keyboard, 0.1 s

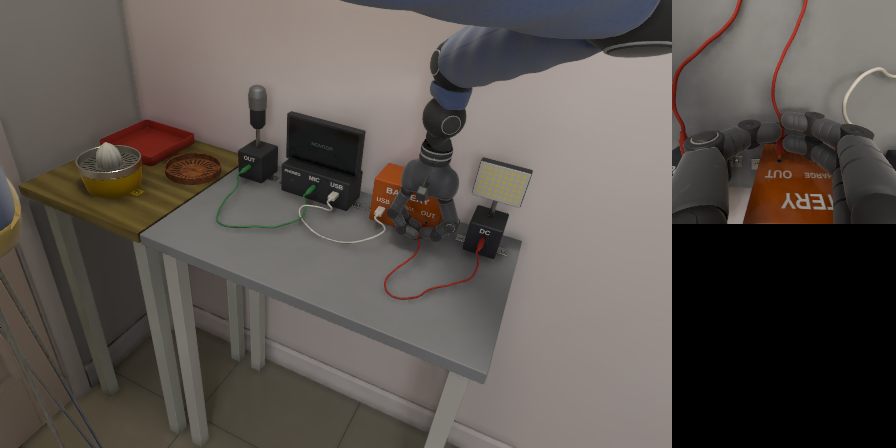R 220 578 820, 0 100 1, -90 -1 43, 0, tips 0 -14 159, 15 6 160, -15 9 160. Base. Camera 1415, 5 57 82, 100 -8 0

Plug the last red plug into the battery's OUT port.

> d1 w2 thumb 0 1 -1
